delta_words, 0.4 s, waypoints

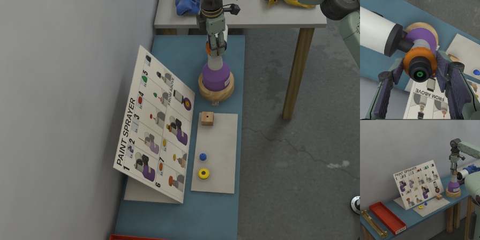R 0 910 830, 0 100 0, 30 0 -95, 53. Base. Camera 1143, -11 85 52, 99 12 0

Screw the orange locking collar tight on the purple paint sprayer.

R right 0 ccw 6 open 10 B500500500
